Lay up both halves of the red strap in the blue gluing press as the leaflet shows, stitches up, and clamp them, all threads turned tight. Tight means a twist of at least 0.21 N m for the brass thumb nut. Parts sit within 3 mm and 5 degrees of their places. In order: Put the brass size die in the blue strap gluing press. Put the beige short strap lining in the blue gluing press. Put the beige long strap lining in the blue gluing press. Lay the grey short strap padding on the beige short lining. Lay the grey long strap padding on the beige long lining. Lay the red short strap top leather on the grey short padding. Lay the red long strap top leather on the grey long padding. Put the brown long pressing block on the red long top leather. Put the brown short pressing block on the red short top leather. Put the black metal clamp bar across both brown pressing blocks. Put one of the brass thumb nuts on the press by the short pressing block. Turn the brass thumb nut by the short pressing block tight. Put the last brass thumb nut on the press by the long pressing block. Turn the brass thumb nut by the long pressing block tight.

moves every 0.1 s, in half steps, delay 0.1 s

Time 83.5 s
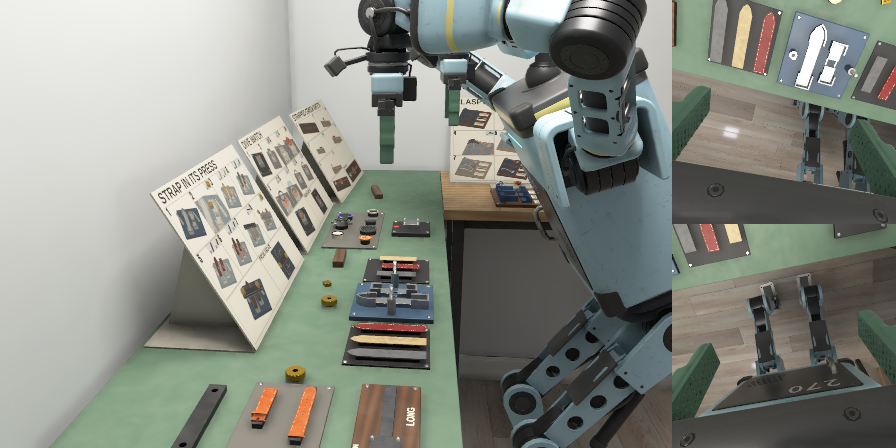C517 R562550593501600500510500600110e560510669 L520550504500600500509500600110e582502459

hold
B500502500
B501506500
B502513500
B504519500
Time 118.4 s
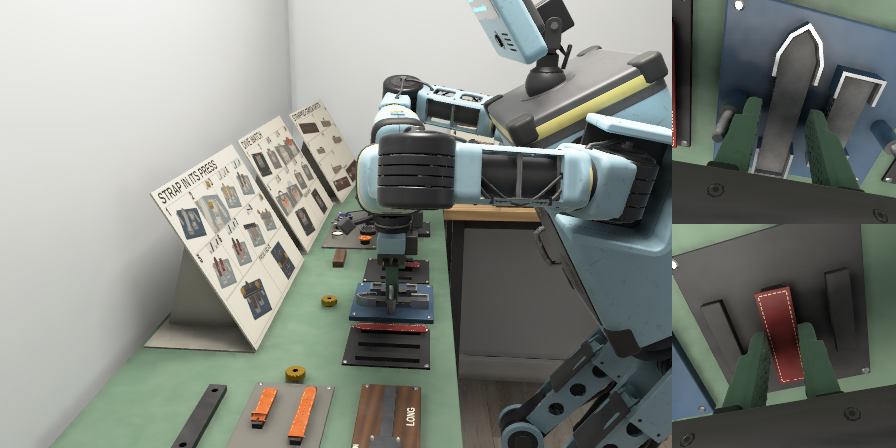C517 R532620565500600500516500599023e539541639 L524618519501600500514500599035e525542444

R492428453500498500500e495446457 L504418478e524458470
R486444430e483462436 L506452443e539470439
R485464414e475484420 L510488413500500500500e551498416
R482472406500498500500e475488411 L511510403e557520408
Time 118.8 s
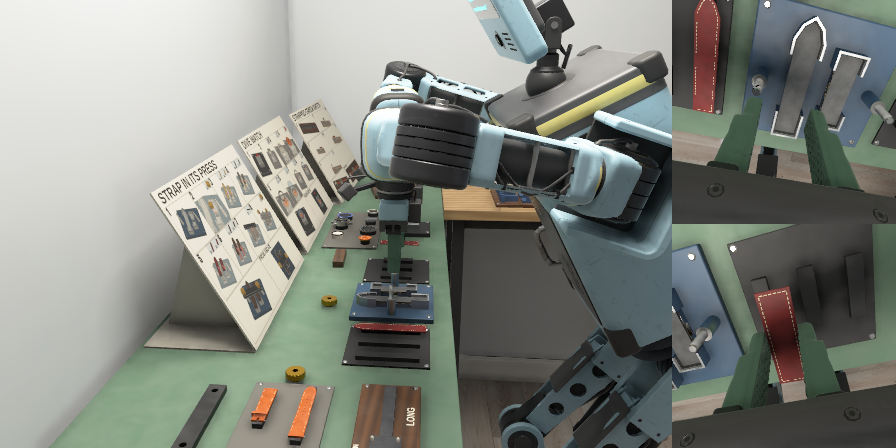C517 R530606556500600500515500599023e538533631 L525603513501600500514500599035e530534437

R481480408e479494411 L511524411e556526420
R484498416 L508542439e537526449
R487520428 L504550469e515530474
R489542454 L501534489e503520490
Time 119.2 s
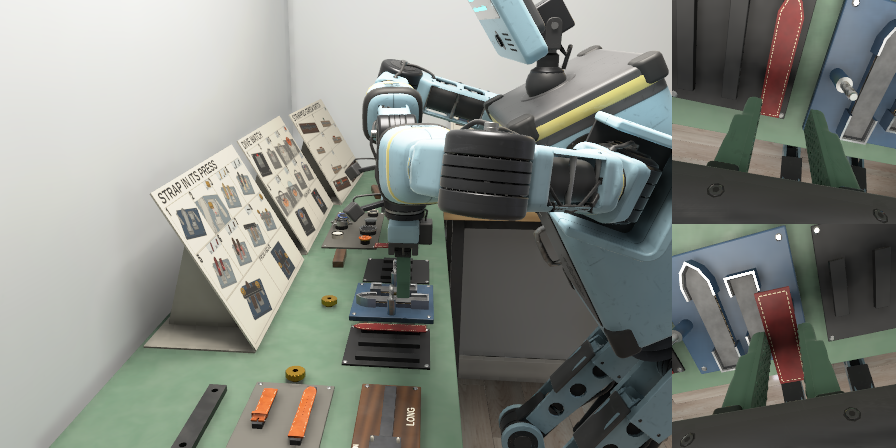C517 R527602536500600500514500599023e533531612 L527608495501600500514500599035e541539420

R496558478500498500500
R499558493
R500554500
R500530500
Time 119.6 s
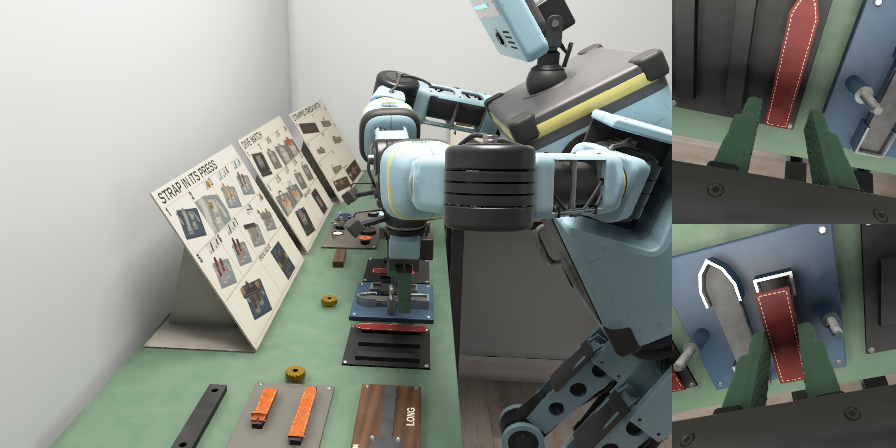C517 R525613529500600500513499599023e531538604 L527612493501600500514500599035e541542419

hold
hold
hold
R502504501 L481520502
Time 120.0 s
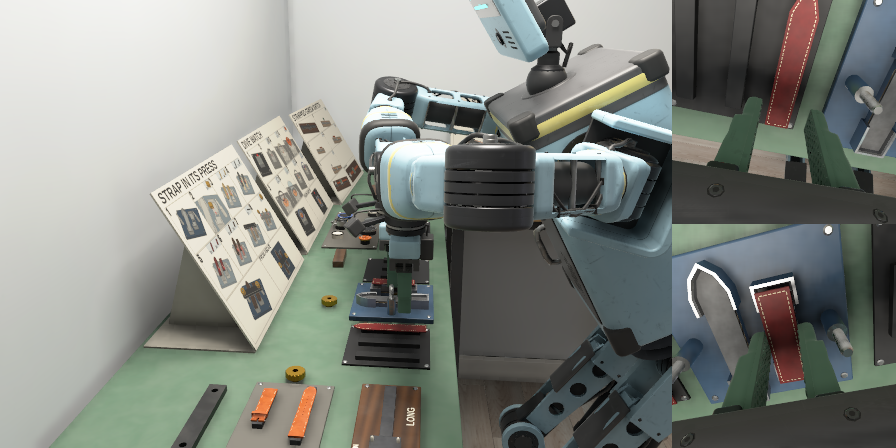C517 R525617529500600500513500599023e531540604 L527612493501600500514500599035e541542419

R502510501498498499500 L466540505
R500514500 L469548504
R499514502 L480544504
R500510500 L491528500
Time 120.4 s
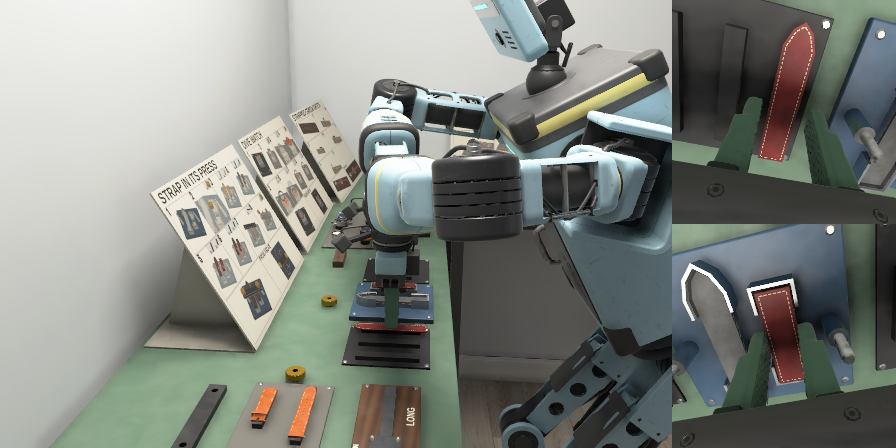C517 R526619529501600499512500599023e530541604 L521620494501600500514500599035e539545421

hold
hold
hold
hold
R500500500500500500512 L500500500500500500485
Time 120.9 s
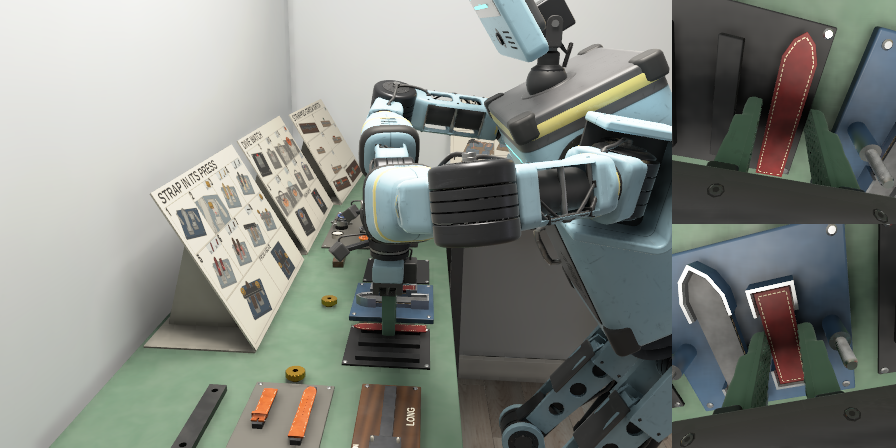C517 R526620529500600499512501599023e530542604 L521623494501600500514500599035e538547422

hold
hold
hold
R500494500 L500494500
R500466500 L502470501
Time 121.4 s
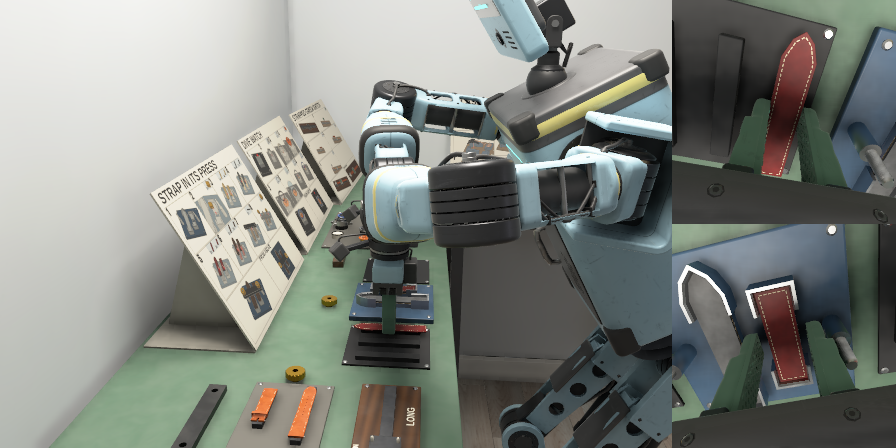C517 R526620529500600499512501599035e530542604 L521623494501600500514500599023e538547422

R501434503e502486505 L501440503e507466499
R502412510500502500500e513450515 L501418512e504454504
R501410525500506500500e518436527 L505414525e497458514
R501438556500512500500e519454556 L509436554e476460544
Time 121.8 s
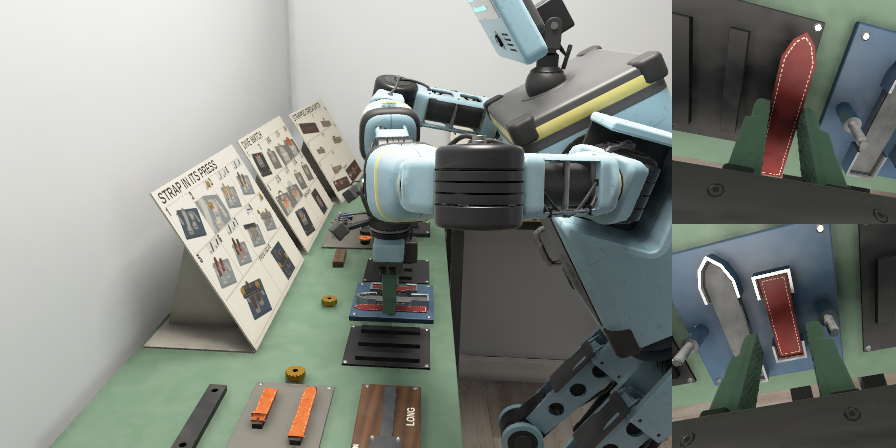C517 R526608530501600500513500599035e531536607 L521611495501600500514500599023e539541422

R504480591501520498500 L511466581e455468572
R501502610501522498500 L511492595e449478584
R503508611500522500500 L512512589
R504508607500522500500 L510538556
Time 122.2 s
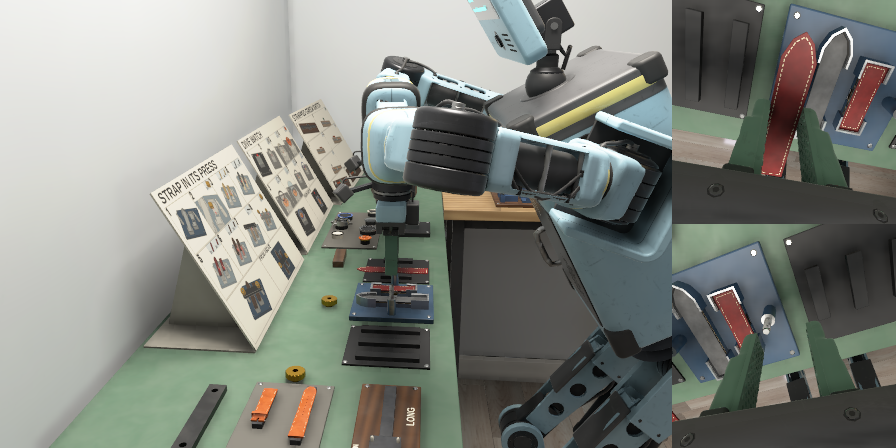C517 R526600547501600500525500597035e536530623 L523602511501600499514500599023e531534435

R504508607501524498500 L504556527
R504508609503524499500e551506595 L501562507
R504508609502522501500e558506589 L499554502
R504508607500522500500e565512589 L500532500
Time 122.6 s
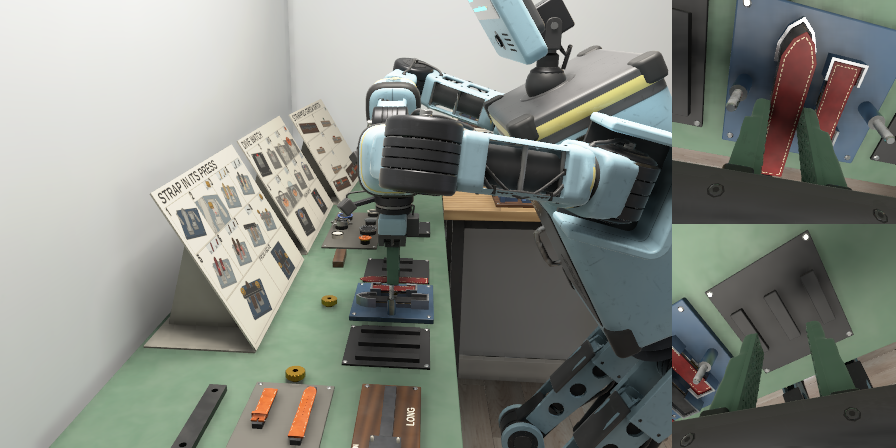C517 R527601571501600499542500591035e546531646 L524613519501600499514501599023e525539444

R504510609501524498500e570518584
R504508609501522498500e575520578
R503508606502522501500e577522570
R504508607502524501500e579528562
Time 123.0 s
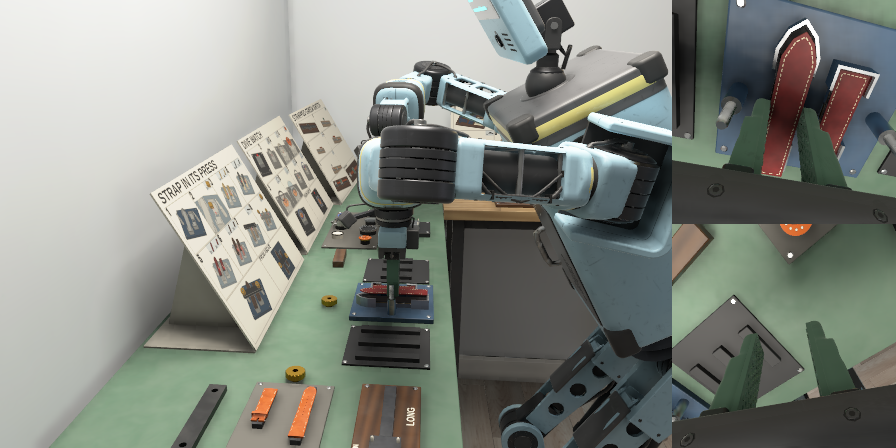C517 R527603595501600499557500582035e561535664 L524617519501600500514500599023e525541444

R504508609500524500500e582526555
R504508609501522498500 L500502500
R502508608503522499500
R502508608503522499500
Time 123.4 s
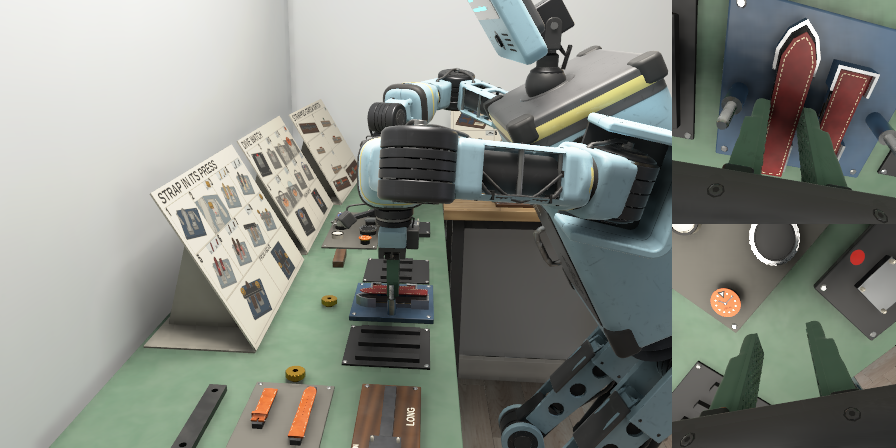C517 R528605619500600499570500571035e580541677 L524617519501600500514500599023e525541444

R502508608500522500500
R504508609500524500500
R504508609502524501500
R503508606502522501500
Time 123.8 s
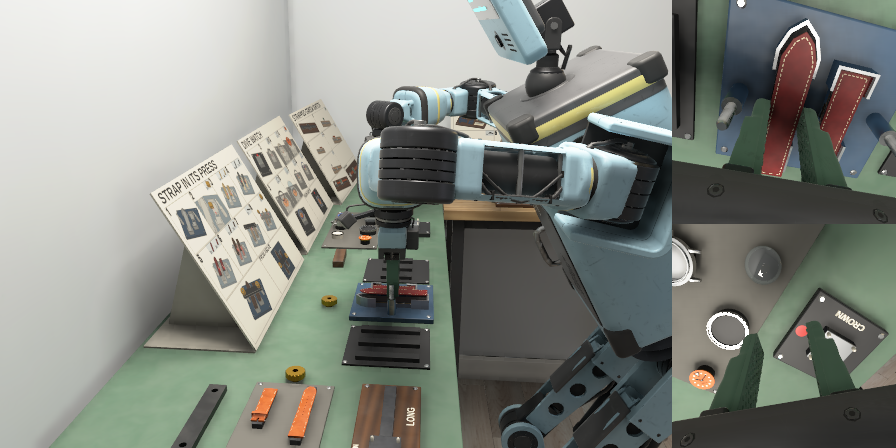C517 R529607643501600499581500558035e595548683 L524617519501600500514500599023e525541444

R502508608501522498500
R502508608501524498500
R504508609502524501500
R504508609502522501500
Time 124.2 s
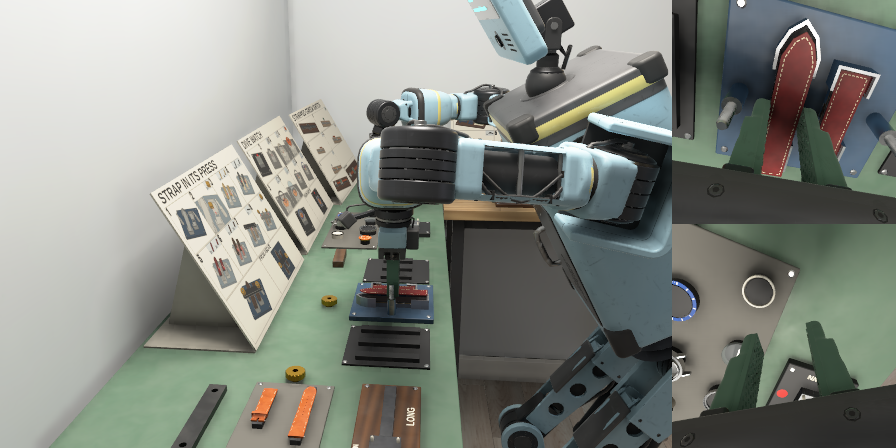C517 R529608666501600499590500543035e604553685 L524617519501600500514500599023e525541444

R502508608502522501500
R502508608500524500500
R502508608500522500500e493494501
R502508608503522499500e482490500
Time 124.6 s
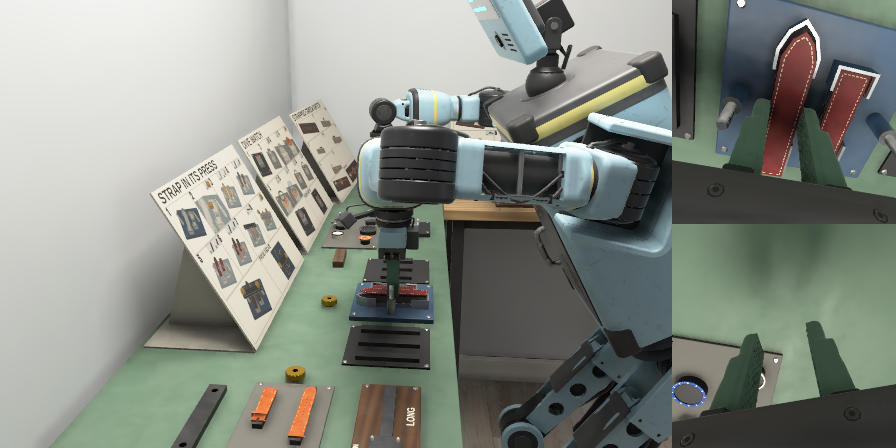C517 R530610690500600499596500527035e607554685 L524617519501600500514500599023e525541444

R503508606503522499500e474490498
R501508592502520501500e470492496 Le498500499
R500506576502516501500e468494497
R498502544502508501500e479496498
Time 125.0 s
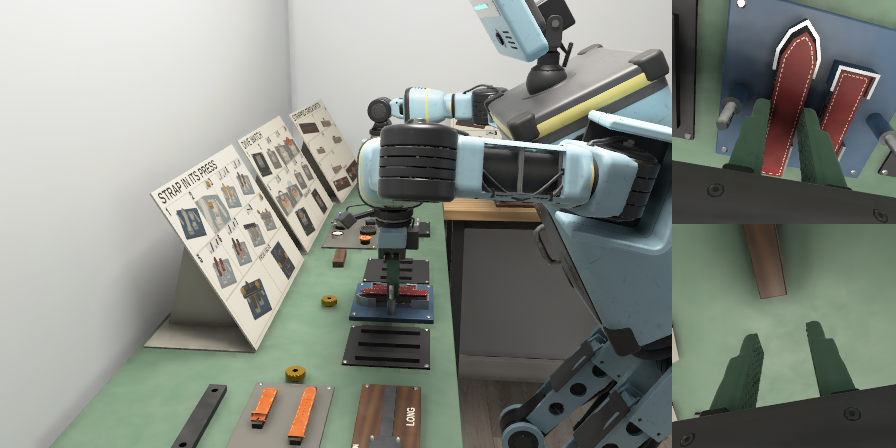C517 R531612713501600499599500511035e603552684 L524617519501600500514500599023e525541444

Re493500501
R498498499
hold
R498502504
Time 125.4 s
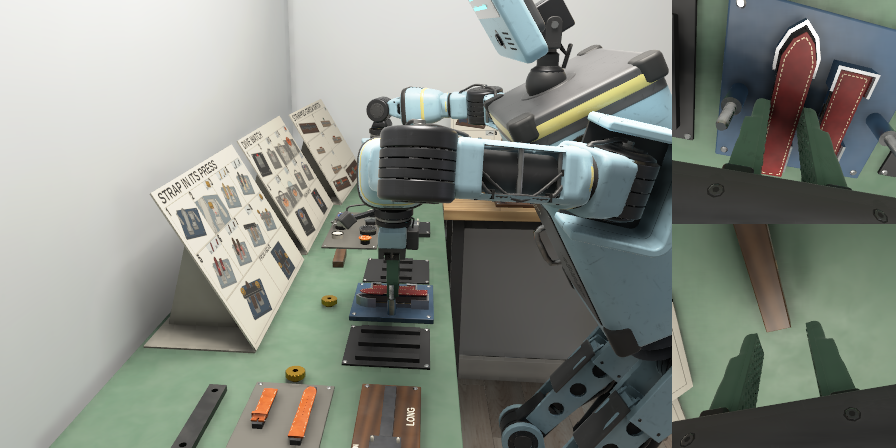C517 R531612718500600500600500507035e600552684 L524617519501600500514500599023e525541444

R493510528 L500504500
R489520553 L498510499
R489524562 L497514501
R491524558 L497514501
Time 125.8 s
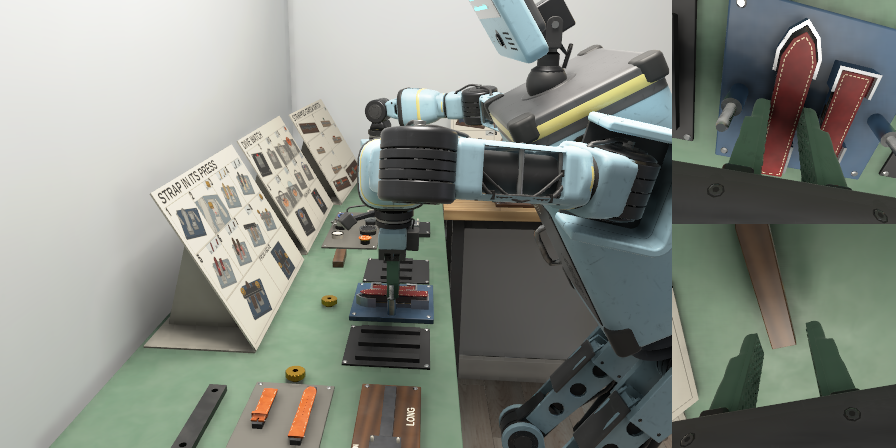C517 R529614724500600500600500507035e595552683 L524618519501600500514500599023e525541444

R492526547500500500500 L500510500
R496530527
R497532510
R500532504
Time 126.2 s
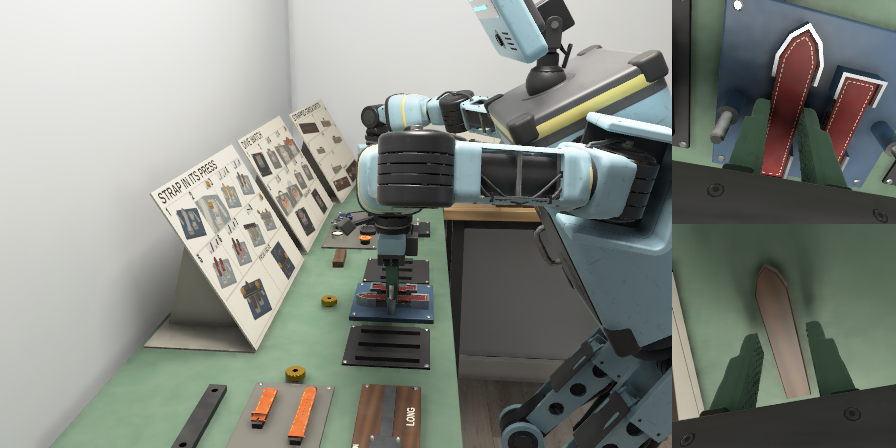C517 R528620734500600499600500507035e581555679 L524620519501600500514500599023e524543445

R499526502
hold
R500506500
hold
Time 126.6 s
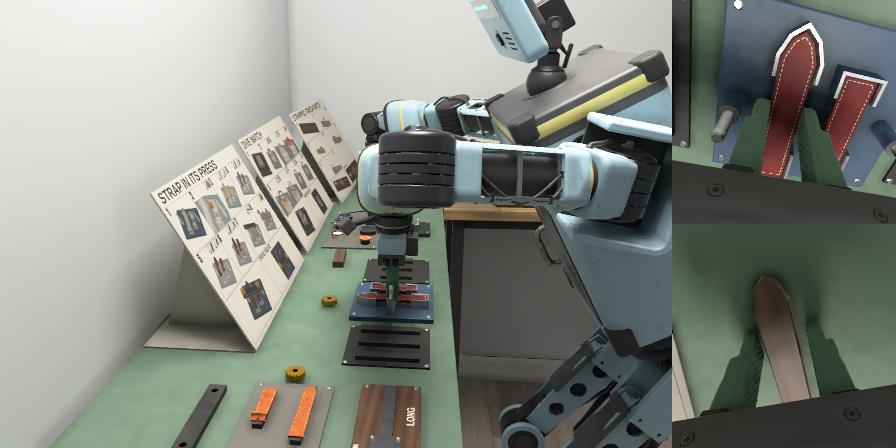C517 R528625734500600500600500507035e579558678 L524620519501600500514500599023e524543445

hold
R500506500501500498465 L499502502500500500512
hold
hold
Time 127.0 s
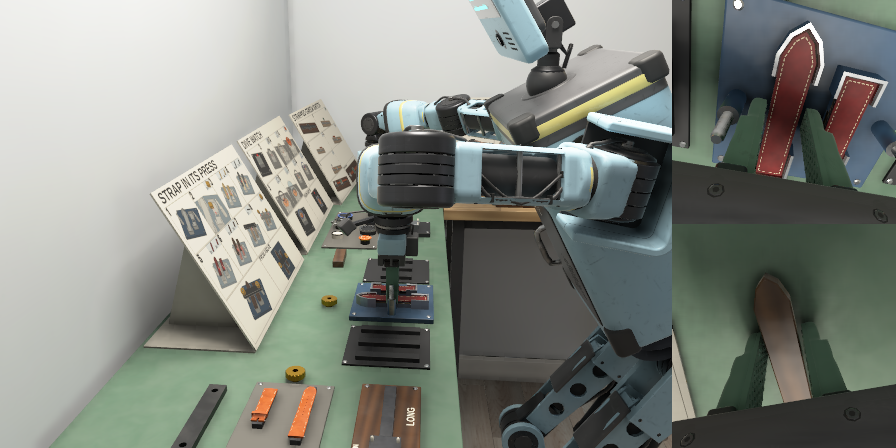C517 R528625734500600500600500507024e580558678 L524620519501600500514500599035e524543445

hold
R503494499 L500486500
R503462499 L500456500
R501426498e510460507 L499426497500502500500
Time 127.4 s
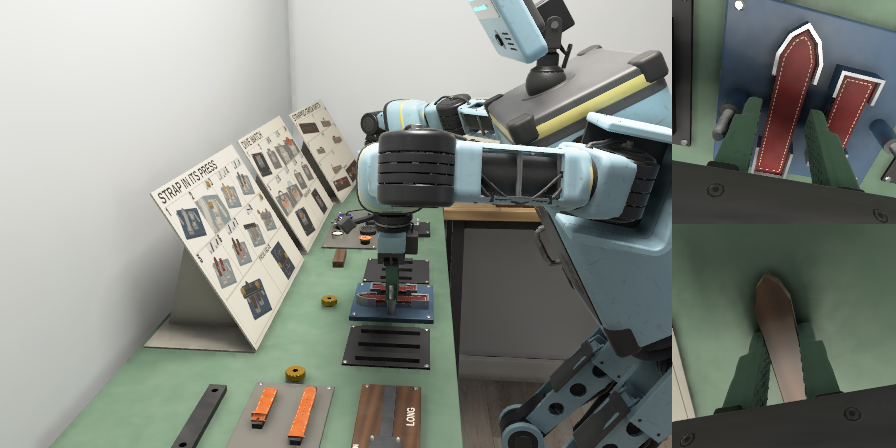C517 R528623734501600500600499507023e580558679 L524618519501600500514500599035e524542444

R500402496e508452502 L495408488498506499500e521450481
R501406485498496499500e520458505 L485418477498510499500e523458471
R499440462498492499500e545472513 L470454462500518500500e524484461
R497472443500490500500e561486517 L461490449501524498500
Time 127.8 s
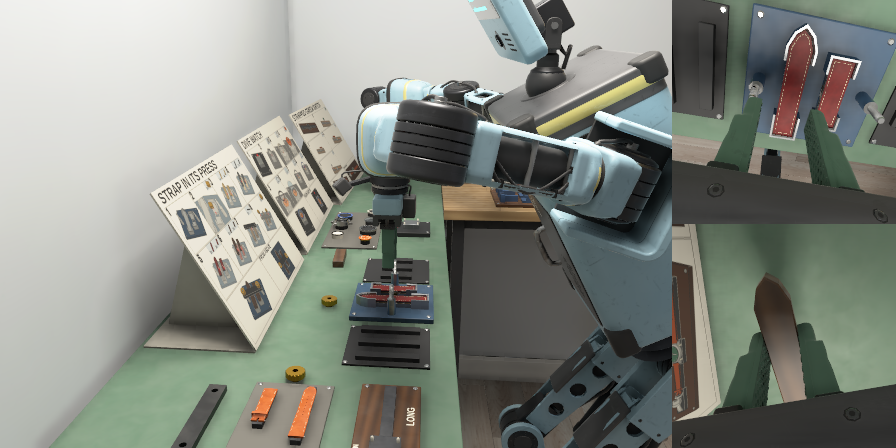C517 R528604732500600500600500509023e584549680 L521600515500600500520500598035e528534440

R497484429500488500500 L454504439499528497500
R496492409500484500500 L445508428500534500500
R496498395498480499500 L436510419499540502500
R496500388497480501500 L433512415499542502500e530520453
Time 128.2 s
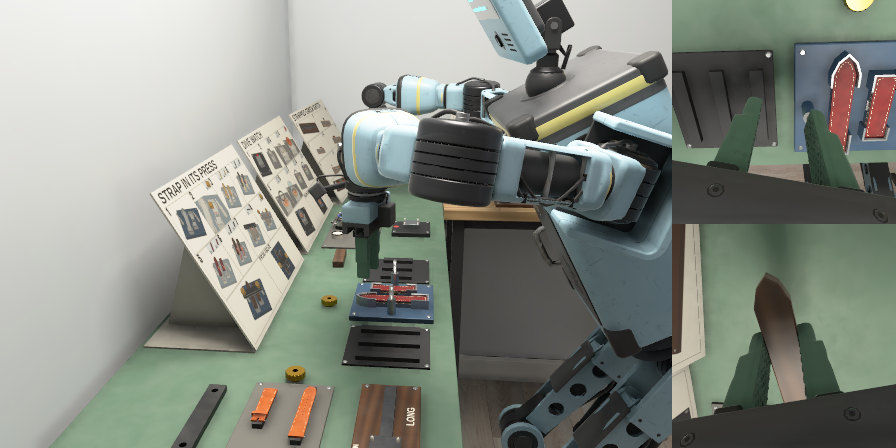C517 R527602715501600501598499520023e597548683 L510601501501600500542499591035e534537430

R496500386497480501500 L432512412500542500500e530516459
R497500389498480499500 L434512413500542500500e526514466
R496500388498480499500 L434512413500542500500
R496500388498478499500 L433510415499542502500
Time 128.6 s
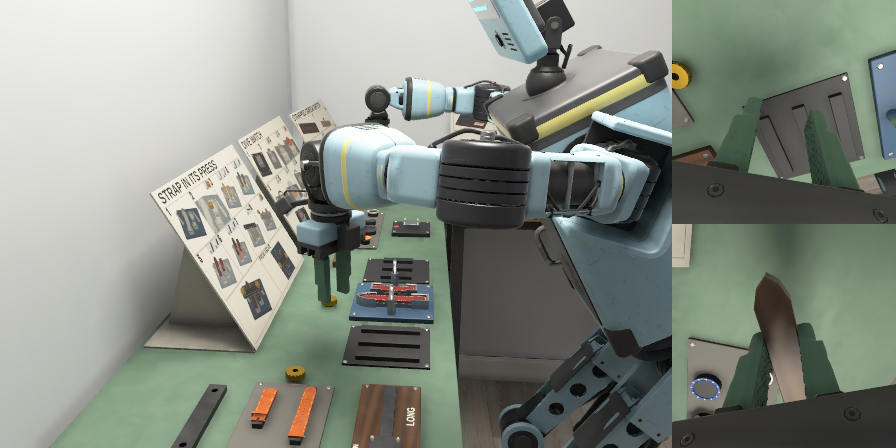C517 R527601690501600501594499534023e604550684 L496604482502600500568499573035e540541421

R496502388498478499500 L433512415499542502500
R496502388497480501500 L432510412499544502500
R496502386497480501500 L432510412500544500500
R496500388498480499500 L433510415500542500500e493506505
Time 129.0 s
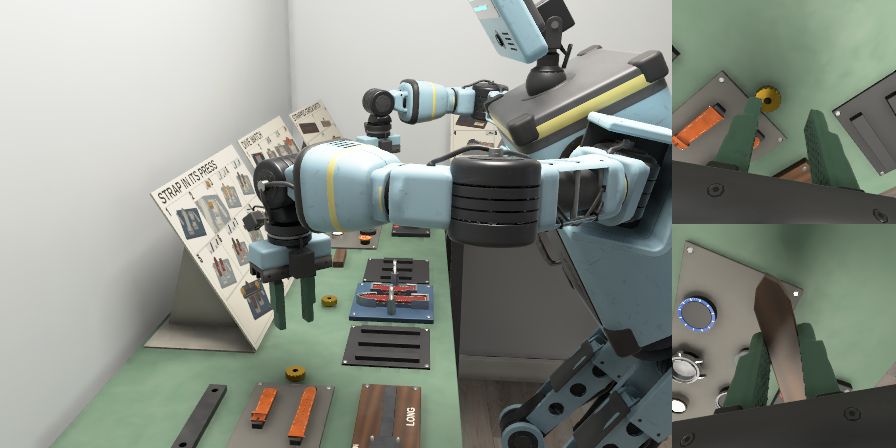C517 R526602666500600500588500548023e602550684 L481606463501600500588499548035e542545417

R494500387500480500500 L433512415499542502500e487502513
R496502388498480499500 L433510415499542502500
R496500391498480499500 L434510418499542502500
R497502398498480499500e443476480 L437514424499540502500
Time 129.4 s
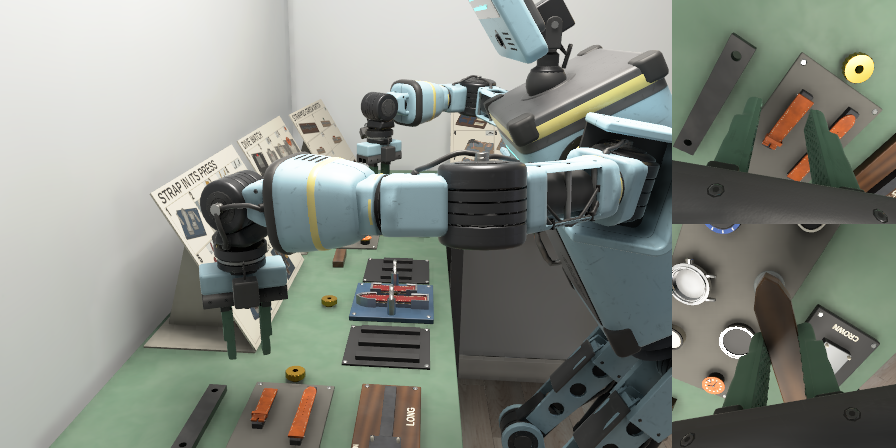C517 R525602642501600500579499561023e593546682 L466608444502600500598498518035e540547420

R496500404498482499500e441472475 L441510430499536502500
R497500411500484500500e442476473 L449508441499530502500e462510548
R497500416499484502500e442480469 L458508450499526502500
R496500413497484501500 L464502460499522502500
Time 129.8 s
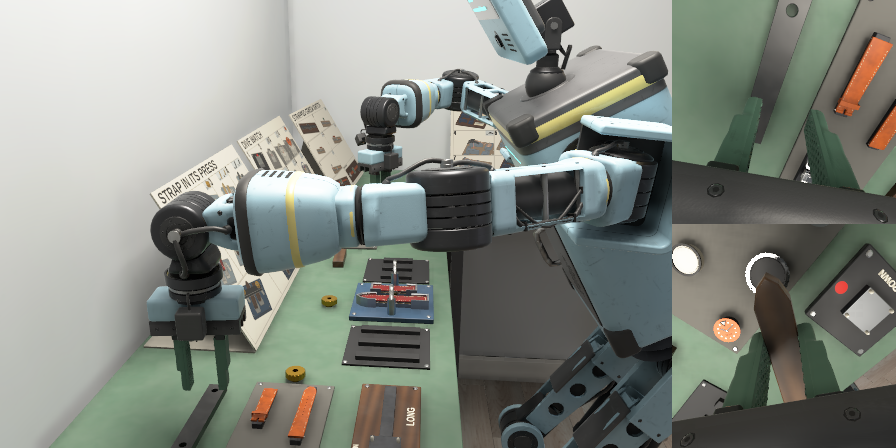C517 R525602621500600501570499571023e580541677 L455610430502600500600498493035e532550428

R498502405498484499500 L481504479
R495500394500482500500
R496500388500480500500e420476436
R497500389498478499500e426476429
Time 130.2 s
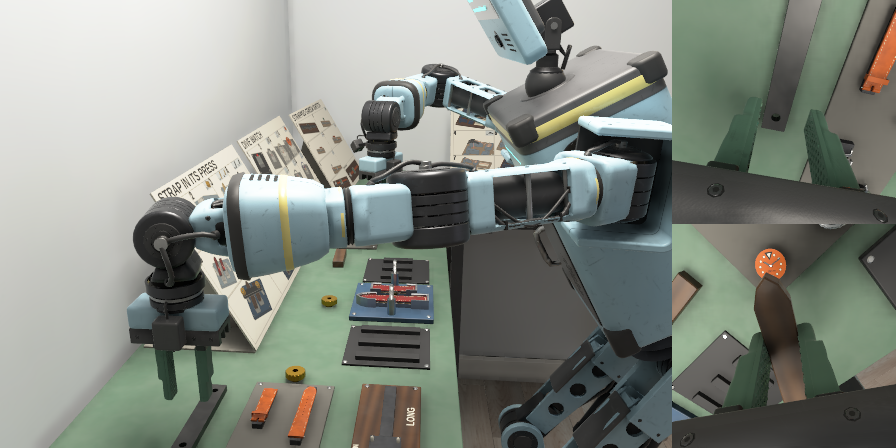C517 R524602600501600501560499580023e565536667 L452611426501600499599498486035e527552436

R495500390497478501500e429480422
R495500390499480502500
R496500391500480500500
R497500389498480499500
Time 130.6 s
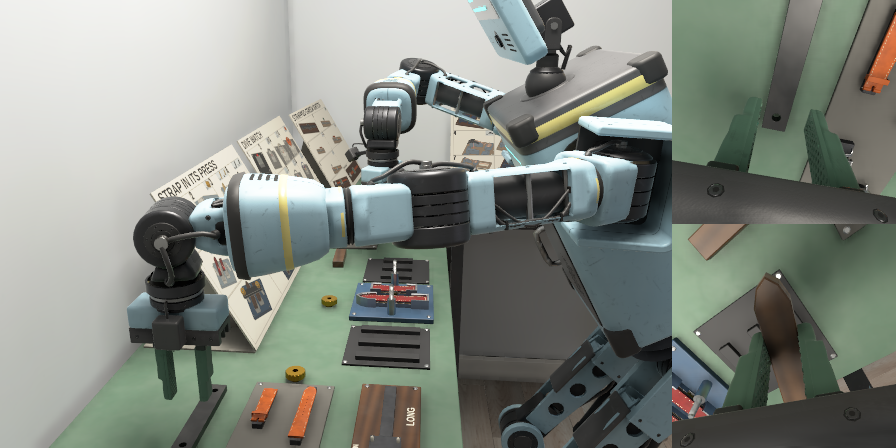C517 R523602576500600500547499588023e549532650 L451611426501600499599499486035e527552436

R496500388498480499500e450496403
R496500388499480502500e457494398
R497500389499480502500e463502399
R497500389500480500500e471506398
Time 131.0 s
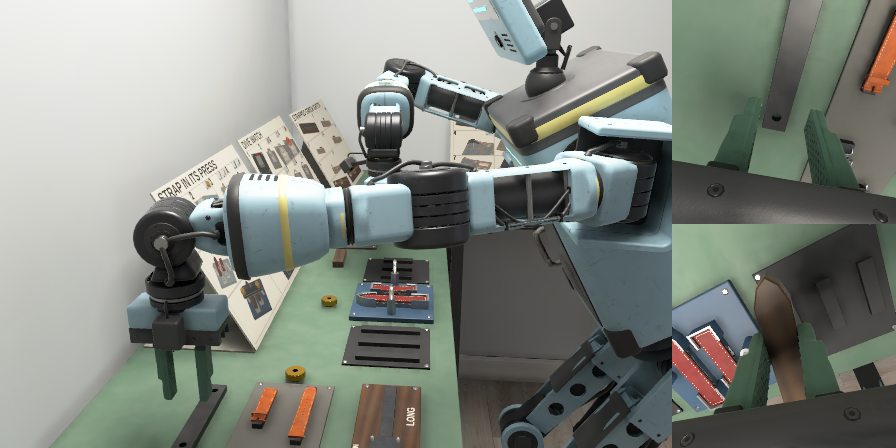C517 R522602551501600500533500594023e537531629 L451611426501600499599499486035e527552436

R495502390500480500500e479506395
R496506393497480501500
R497522407497482501500
R496540427499486502500
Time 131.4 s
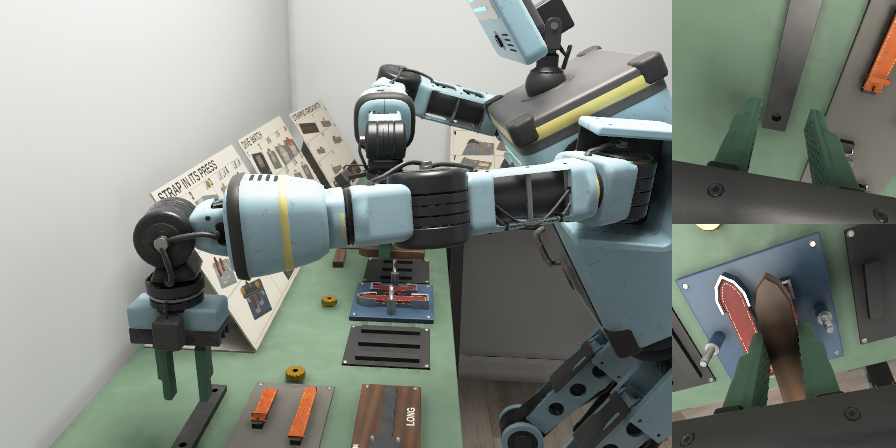C517 R522604527501600500519500598023e532533606 L451611426501600499599499486035e527552436

R497554456499492502500
R498554481
R499534497
R499510502500500500500
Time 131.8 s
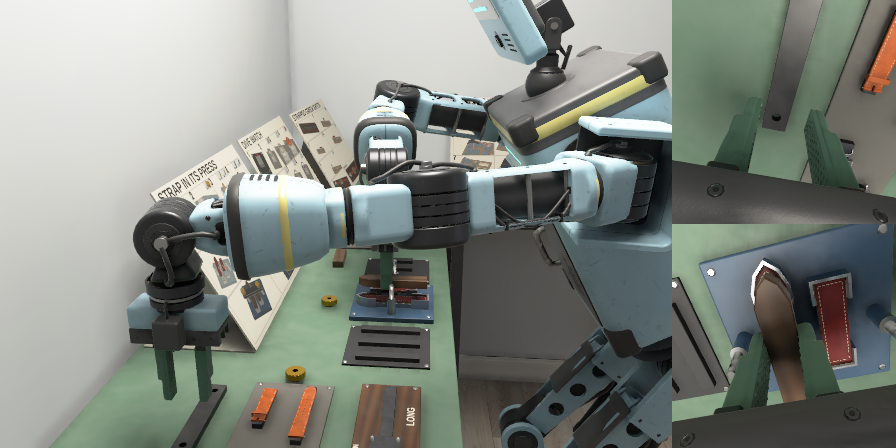C517 R522614519500600500513500599023e531541595 L451611426501600499599499486035e527552436

L500500500
R500500500
R498502499
R499510497
R500518496498498499500e499508493
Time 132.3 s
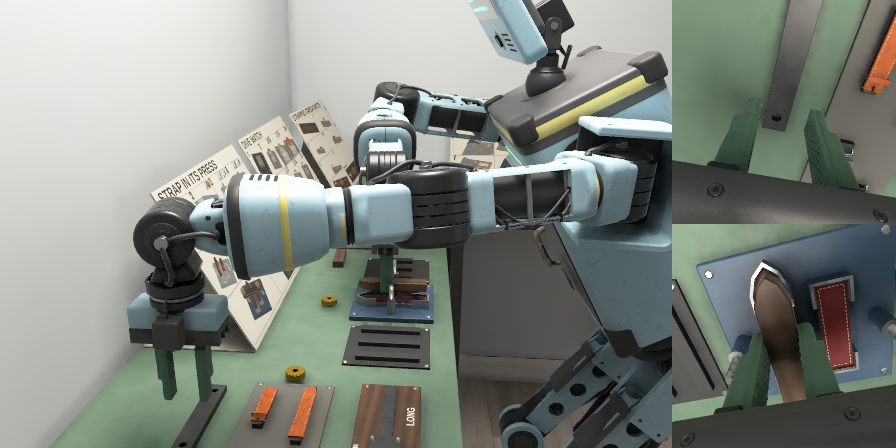C517 R521615519500600500513500599023e530542594 L451611426501600499599499486035e527552436

R500518496e500504496
R499512497
R500510500
R500508500
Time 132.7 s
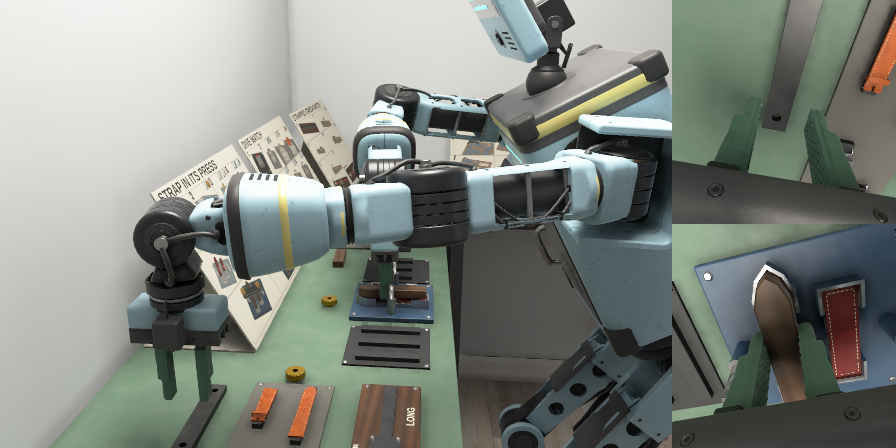C517 R521618518501600499513501599023e530543593 L451611426501600499599499486035e527552436

hold
hold
hold
R500500500500500500512
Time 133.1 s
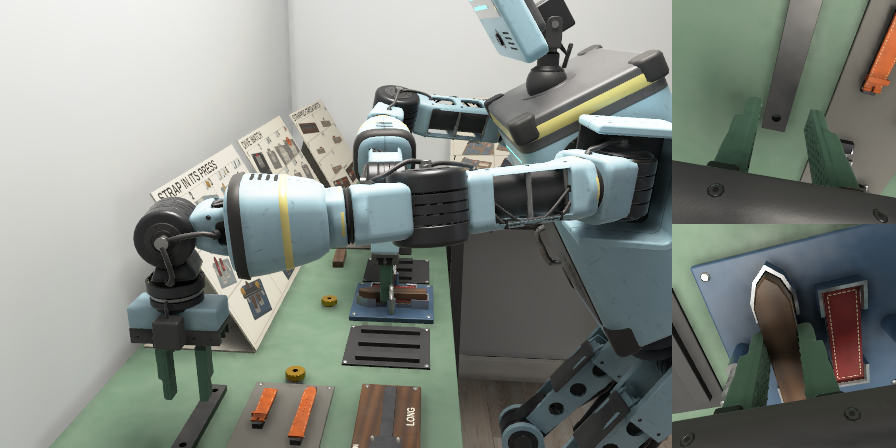C517 R521619518501600499513501599023e530544593 L451611426501600499599499486035e527552436

hold
hold
hold
R499496502
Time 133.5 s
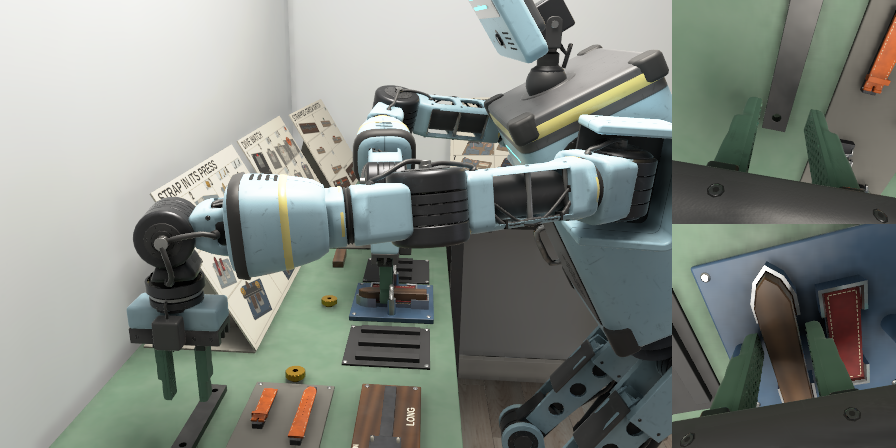C517 R521619518501600499513501599035e530544593 L451611426501600499599499486035e527552436

R499472502500498500500
R497448510500494500500
R488456541500474500500
R478478576500450500500
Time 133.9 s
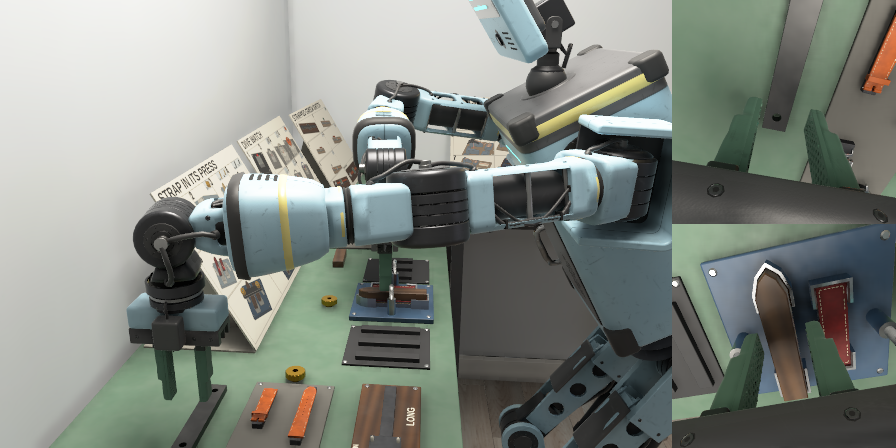C517 R521612520501600499508501600035e531541595 L451611426501600499599499486035e527552436

R473494594500440500500e502498586
R471500597500438500500e507500589
R472502596502436501500e512506589
R472504596503436499500e515506581
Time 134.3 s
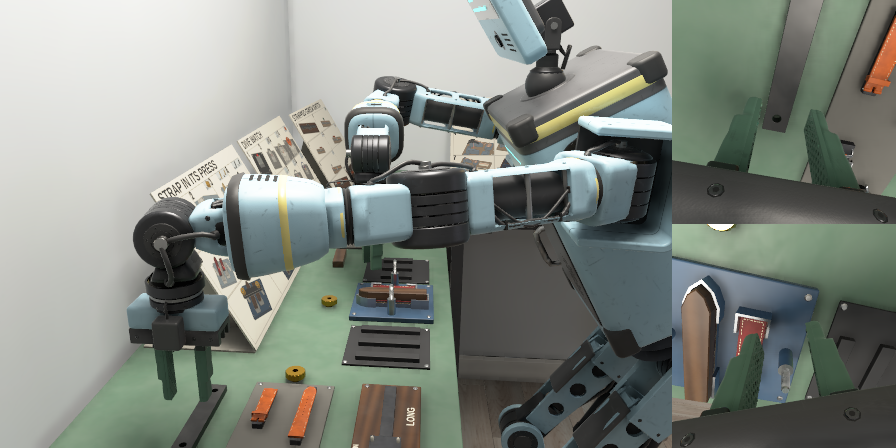C517 R515611540500600499464501593035e531540613 L451611426501600499599499486035e527552436

R471504597503436499500
R472502596500438500500
R472502596500438500500
R471502597502436501500
